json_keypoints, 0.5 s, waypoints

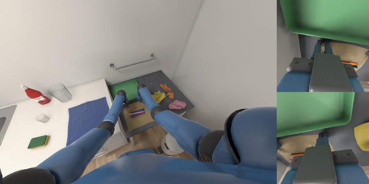R 624 -133 793, 0 0 -100, 23 -97 0, 2. L 582 46 793, 0 0 -100, 23 -97 0, 16. Base. Head -10 52. Camera 102 -13 1636, 61 -11 -79, -17 -98 0
{"right": {"points": [623.0, -133.1, 913.2, 621.0, -122.4, 793.2, 626.0, -143.6, 793.2]}, "left": {"points": [581.4, 46.0, 913.3, 586.1, 28.3, 793.3, 577.9, 63.4, 793.2]}, "base": [0.0, 0.0, 0.000], "head": [-0.176, 0.909]}

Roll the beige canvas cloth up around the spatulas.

{"right": {"points": [623.0, -133.2, 909.9, 620.5, -121.6, 789.9, 625.9, -144.3, 789.9]}, "left": {"points": [581.7, 46.5, 909.8, 585.3, 31.7, 789.9, 578.4, 61.2, 789.8]}}
